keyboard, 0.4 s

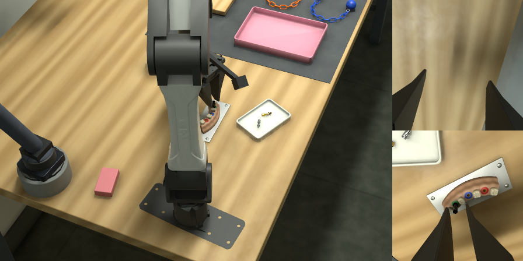R -14 979 949, 0 100 0, -65 0 -76, 21. L -409 918 1283, 3 100 1, -86 2 51, 75. Camera 1029, -4 75 66, 100 5 0

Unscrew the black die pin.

R> a1 w1 e48
